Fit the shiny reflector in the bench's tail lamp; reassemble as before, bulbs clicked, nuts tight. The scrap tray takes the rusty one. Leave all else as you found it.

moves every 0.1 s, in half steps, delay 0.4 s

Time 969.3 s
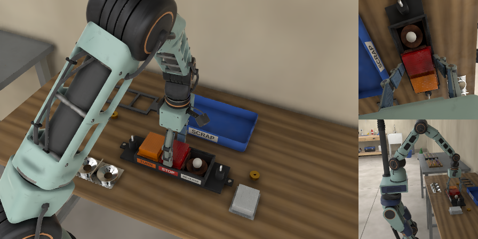C543 R504683416500600500460500408087e486552355

hold
hold
hold
hold
R500488500
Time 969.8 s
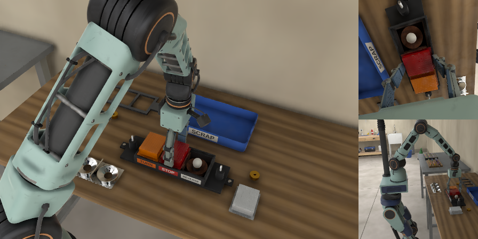C543 R505683415500600500460500408078e486552355

R500464500
R494442505
R481428509
R455440520
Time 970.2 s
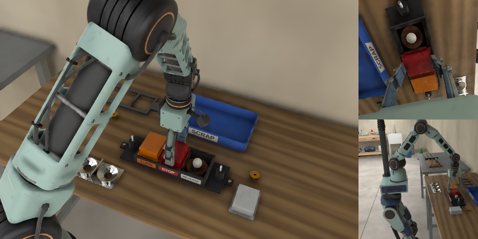C543 R505683415500600500460500408073e486552354

R421466535
R399490548
R387498552
R385500552
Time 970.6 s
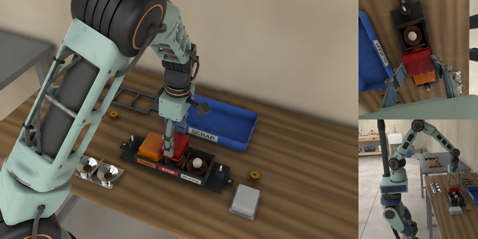C543 R502670417500600501460501408073e480546350

R383500551
R387502552499500502500
R394506548
R411526541
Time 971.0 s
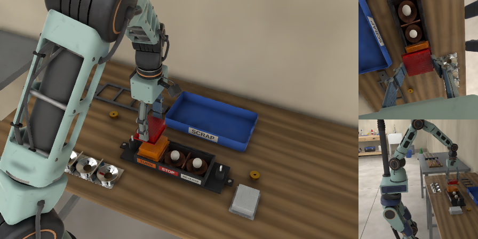C543 R483667425501600500460500408073e474545355

R440556526
R473584513
R493600504
R498588499
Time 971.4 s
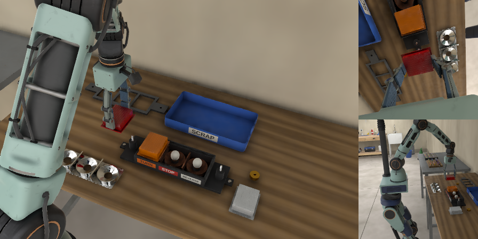C543 R456668438500600500460500408073e465549368

R501556498
R501526498
hold
R500504500
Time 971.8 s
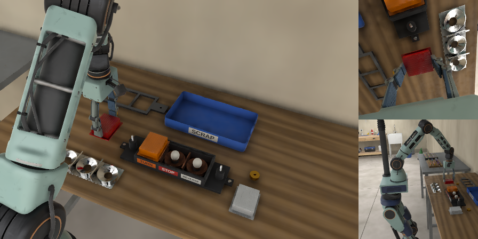C543 R451684440500600500460500408073e466556377

hold
hold
R501504498499500502514
hold
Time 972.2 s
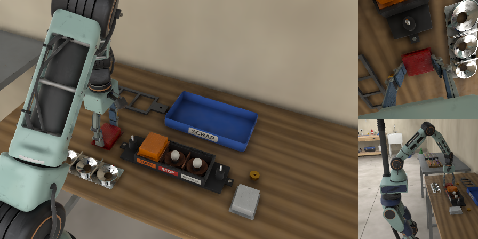C543 R451692440500600501460501408073e466559380

hold
hold
R502482501
R501454502
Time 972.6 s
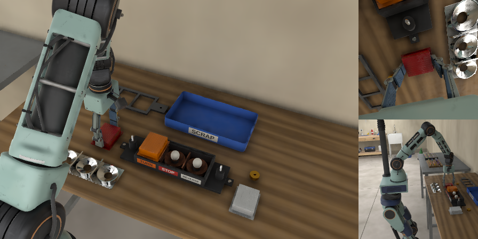C543 R451692440500600500460500408085e466560380

R504424499
R507402496
R527408487
R555436474
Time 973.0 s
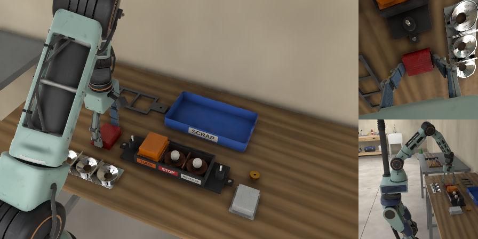C543 R451690440500600500460500408087e466559380

R585470460498500499500
R603490453
R608500450
R609508448
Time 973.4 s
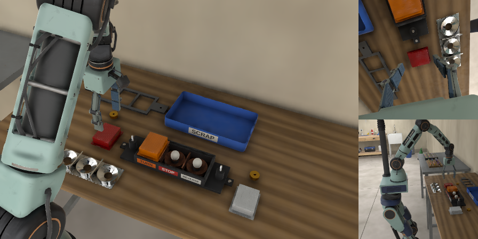C543 R455671438500600501460501408087e466550369

R589526459
R558556471
R529566486
R510556495e525524520
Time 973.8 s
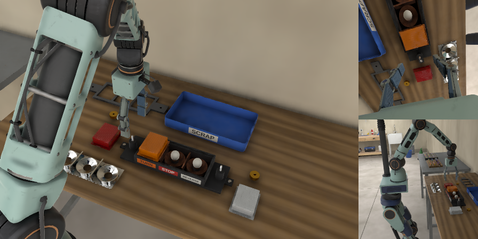C543 R480669427500600500460500408087e473546357

R501534498e514516515
R500514500
hold
hold
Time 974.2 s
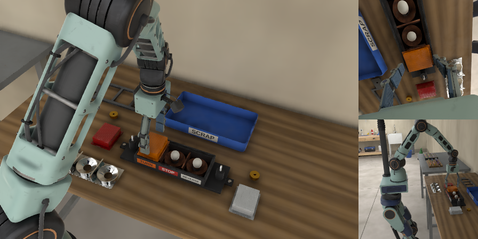C543 R488681423499600500460500408087e480551360

hold
R501500498
R503500497500500500475
hold
R502500501
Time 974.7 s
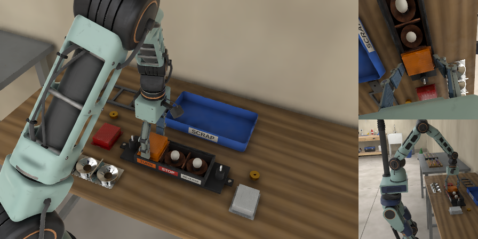C543 R488683422500600500460500408087e481552361

hold
hold
hold
R500496500
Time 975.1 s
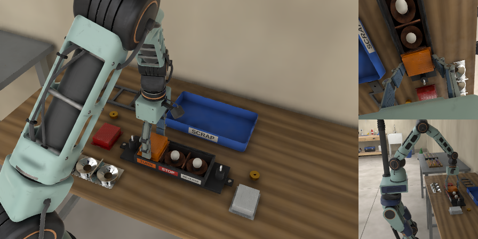C543 R489683422500600500460500408076e481552360

R500476500
R498450501
R486432506
R466430515
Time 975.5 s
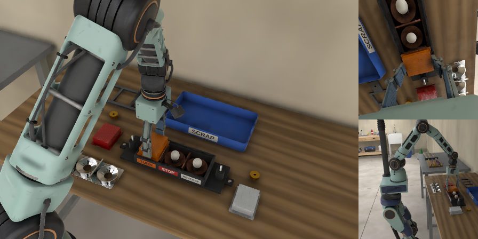C543 R489683422500600500460500408073e481551360

R430454532
R399482546
R384498554
R382500555
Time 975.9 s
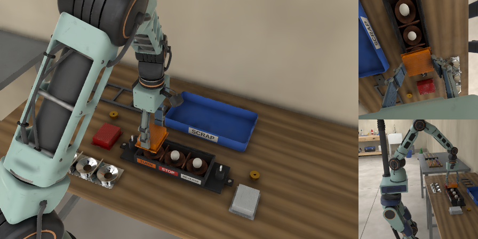C543 R485670424500600500460500408073e476546355

R380500555
R382502553
R382502553
R392508550
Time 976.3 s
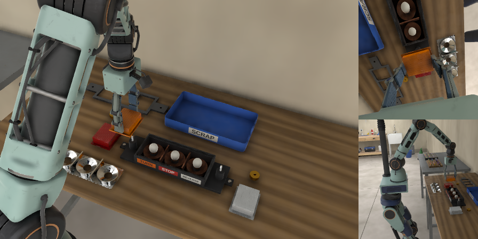C543 R462667434500600500460500408073e468547363

R419536537
R450568523
R478594510
R495602503
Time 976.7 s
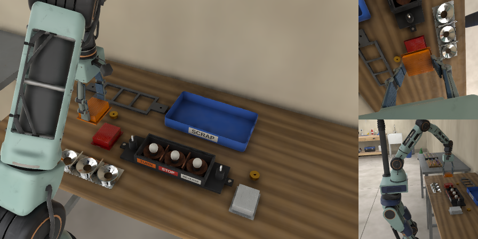C543 R437668446501600500460500408073e459552375

R501580498
R502546499
R501518498
hold
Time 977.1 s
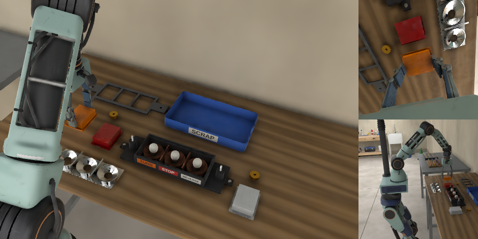C543 R430686449500600500460500408073e456562386

hold
R501506498500498500514
hold
R501504498500500500500
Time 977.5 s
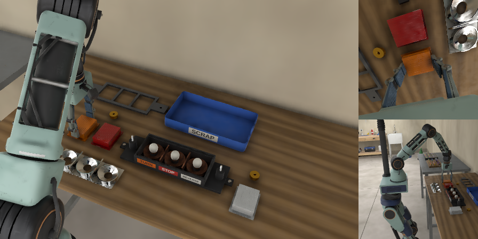C543 R430692449500600500460500408073e456565388

hold
hold
hold
R502484501
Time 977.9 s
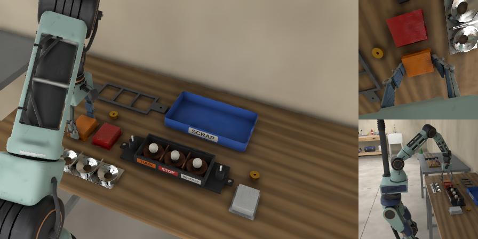C543 R430693449500600500461500408086e456565388

R502454501
R502422501
R504398499
R524404490500500500460
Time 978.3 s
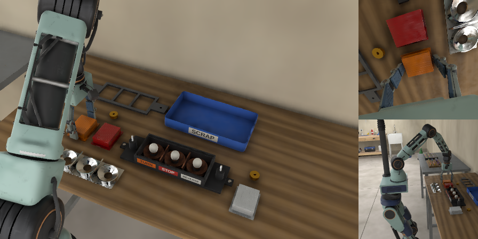C543 R430692449500600500461500408087e456565388

R553434476500500500460
R584464462498500499460e540470449
R605486454498500499460
R613498449
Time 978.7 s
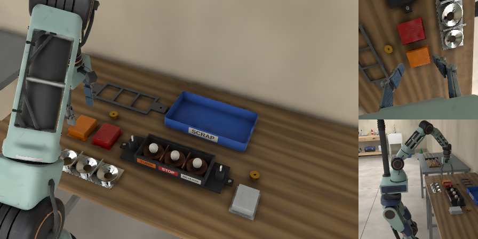C543 R432672448500600501461501408086e457555378

R613502449
R615500448
R616500446
R609506448
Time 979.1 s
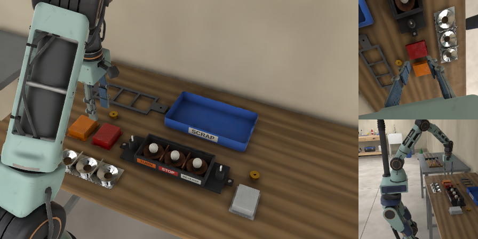C543 R453667439500600501461501408037e466549367

R598518456
R574544467
R543574481
R516580494
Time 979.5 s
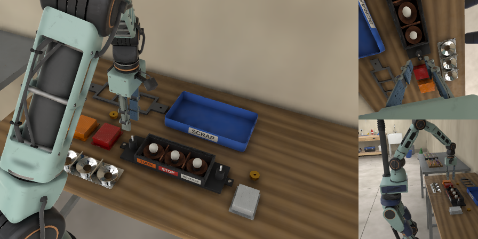C543 R477668427500600500461500408037e473546357

R502564499
R498536499
R498514499
hold
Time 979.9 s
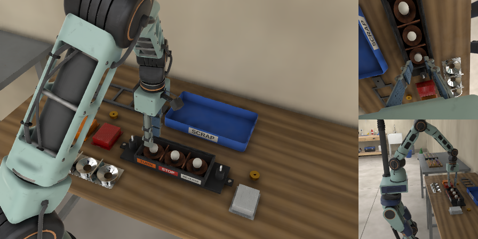C543 R488681423499600500461499408037e480551360

hold
R500500500502500501500
hold
hold
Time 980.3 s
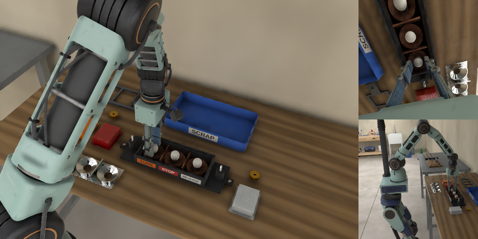C543 R488686422500600500461500408037e481553362

R502498501
R504500499500500500463
hold
hold
hold
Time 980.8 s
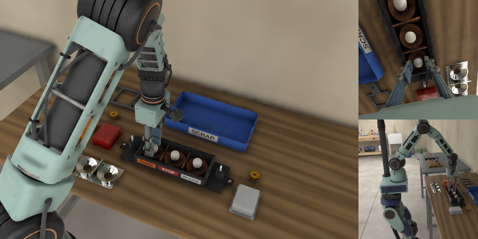C543 R488686422500600501461500408037e482553362

hold
hold
R500498500
R500488500
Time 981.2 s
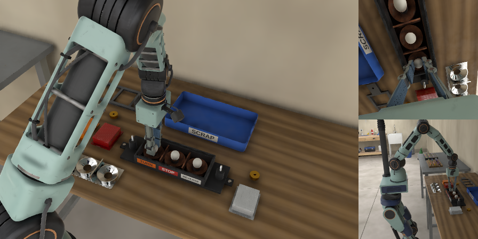C543 R489686422500600500461500408025e482553362

R500474500
R500454500
R500438500
R498436506
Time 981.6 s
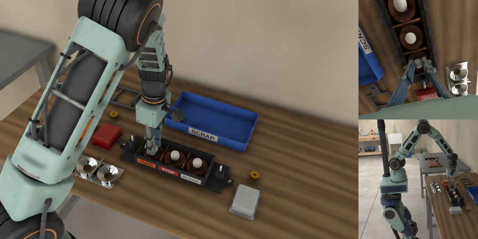C543 R489686422500600500461500408024e482553361

R493428517
R475448543
R458478573
R442498598498500499500
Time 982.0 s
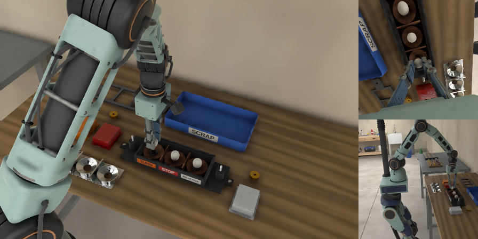C543 R488676422500600501461501408023e478548356

R437502609
R438502607
R442506600
R458528573
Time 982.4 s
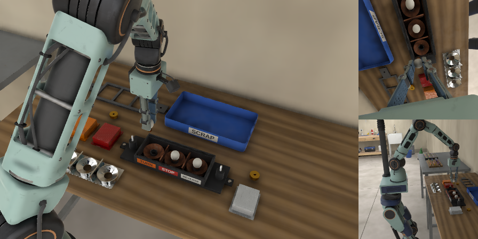C543 R482667434500600500461500408023e475550363

R476554541
R491582516
R499594504
R501574498
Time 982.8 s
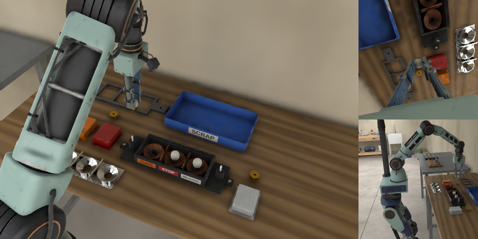C543 R469668456500600499461499408023e472561379

R501542498
R501518498
hold
hold
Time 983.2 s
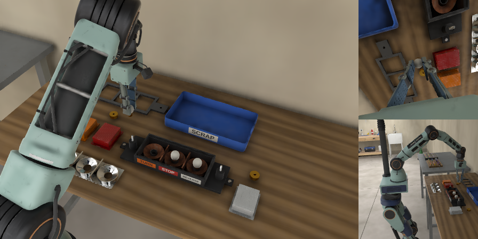C543 R467683460500600500461500408023e473568385

R500504500500500500514
hold
hold
hold
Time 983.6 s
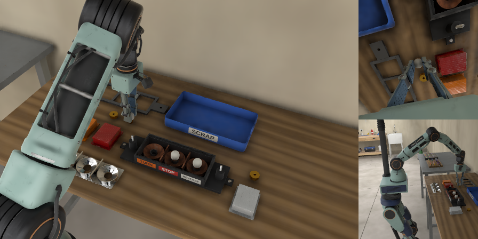C543 R467688459500600501461501408023e473570386

R500482500
R500452500
R506422495
R512404487
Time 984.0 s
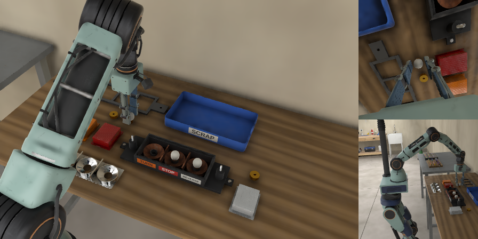C543 R467689459500600501461501408038e473570386

R528418467
R553450438
R573480415
R582494403e533462428
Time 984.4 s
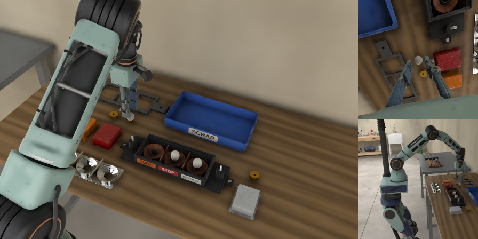C543 R467680459500600501461501408038e473565383

R585498402
R585500402
R582506405
R576516410
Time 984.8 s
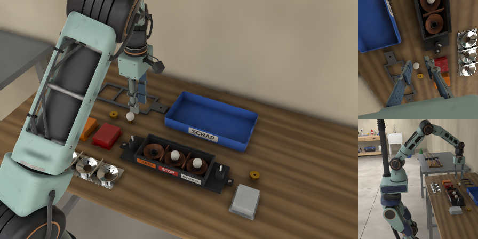C543 R480668444500600501461501408038e477553366

R557540431
R532572461
R513582485
R503566497
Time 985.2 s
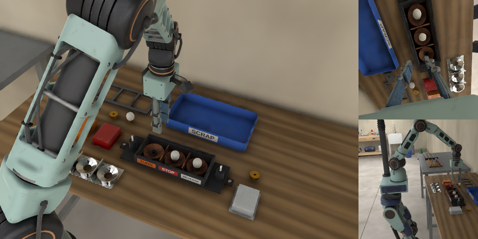C543 R498668423500600501461501408038e482548352

R500538500
R498514499
R500502500
hold
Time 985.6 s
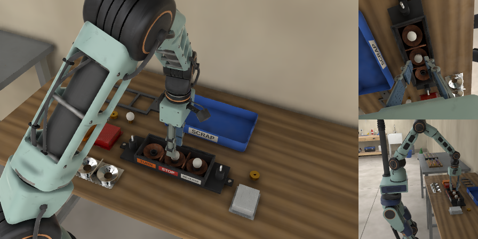C543 R504683416500600500461500408038e488553355

hold
R502500499
R505500497500500500463
hold
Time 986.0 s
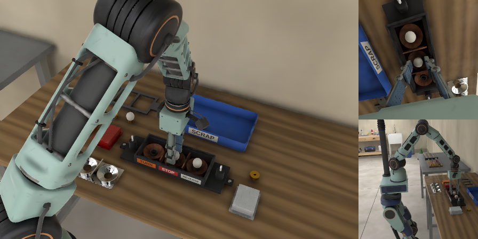C543 R504686416500600500461500408038e488554356

hold
hold
hold
hold
R499498502
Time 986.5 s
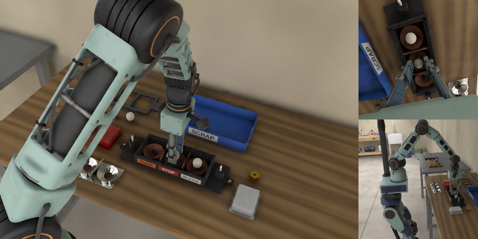C543 R505686415500600500461500408025e488554356

R499488502
R499474502
R499452502
R499440502
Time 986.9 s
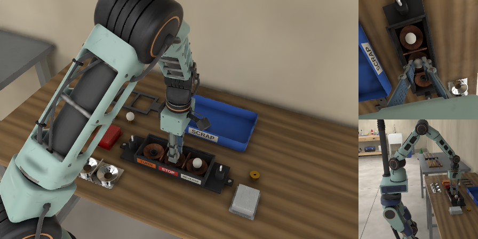C543 R505686415500600500461500408024e488554356

R498434506
R492428514
R471450544
R450478577
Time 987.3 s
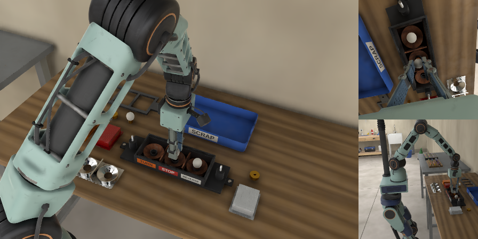C543 R505679416500600501461501408023e485550352

R438498599
R434502606
R434502606
R437506601
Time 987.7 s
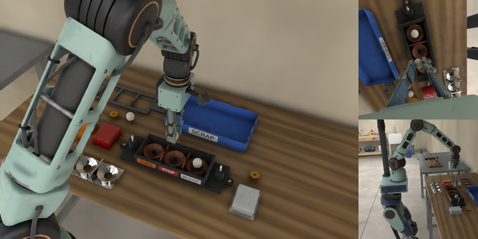C543 R500667422500600501461501408023e481548354

R453526574
R471552544502500501500
R489580518
R496596505
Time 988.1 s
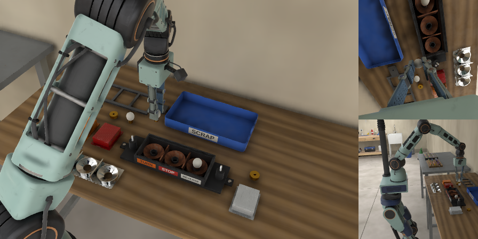C543 R486667445500600500461500408023e479557370

R500578500
R501546498
R501518498
hold
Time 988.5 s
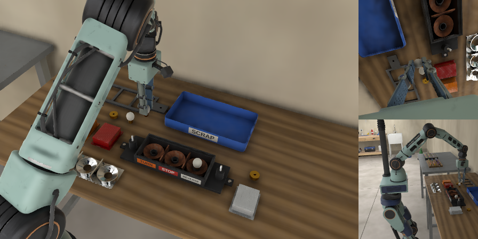C543 R481680454500600500461500408023e479566380

R500504500
hold
R500504500500500500514
hold
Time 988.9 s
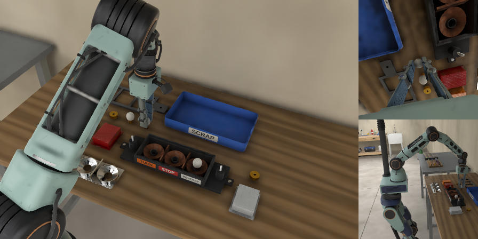C543 R481688453500600500461500408023e480568381

hold
hold
R500492500
R500466500
R502434499
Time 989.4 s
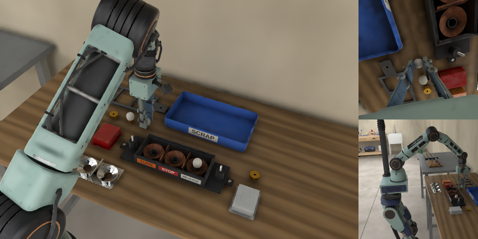C543 R481689453500600500461500408038e480568382

R509410490
R521408477
R546434449
R568468424
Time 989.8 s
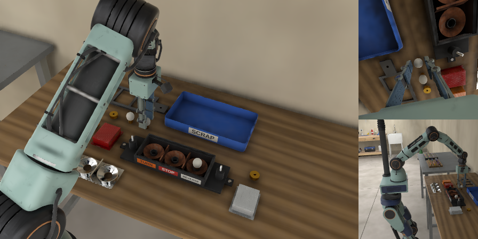C543 R481684453500600501461501408038e479565379

R583492408e528470431
R589498403e528476431
R587500400e523478434
R584502404
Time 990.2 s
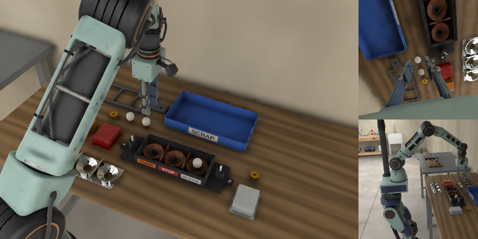C543 R486669448500600501461501408038e479557370

R583510409
R573524419
R549556446
R523582471
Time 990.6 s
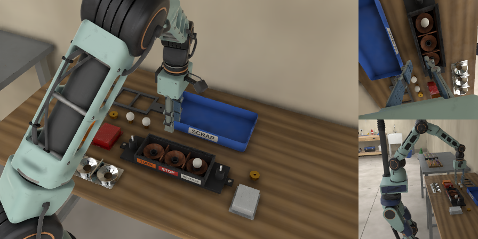C543 R507667424500600501461501408038e485550352

R509578492
R501554498
R498526499
R498508501501500498500
